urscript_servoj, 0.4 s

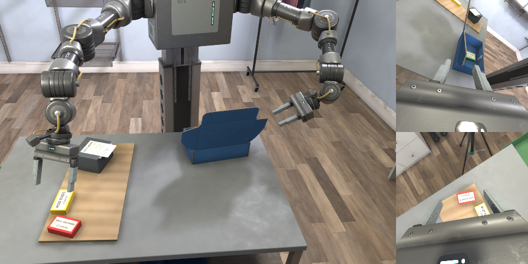R joints 83 41 -92 33 -54 -9 113, 716 -613 205, 42 -26 -87, -54 -84 0, 98. L joints 84 40 -119 71 -19 59 63, 570 209 200, -18 -85 -49, -96 5 26, 52. Torso joints 763. Base. Camera 1484 -458 876, -77 28 -57, 32 95 4
servoj([1.4416, 0.7215, -1.6085, 0.5802, -0.9489, -0.1624, 1.9757]) # right
rq_move(29) # right
servoj([1.4689, 0.6939, -2.0719, 1.2312, -0.3257, 1.0273, 1.1031]) # left
rq_move(134) # left
set_torso([0.763])
set_base([0.000, 0.000, 0.0000])

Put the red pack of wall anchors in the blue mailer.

servoj([1.4433, 0.7230, -1.5956, 0.5807, -0.9562, -0.1704, 1.9684]) # right
servoj([1.5499, 0.7338, -2.0468, 1.3105, -0.3855, 1.0180, 1.1327]) # left
set_torso([0.720])
set_base([0.000, 0.000, 0.0001])
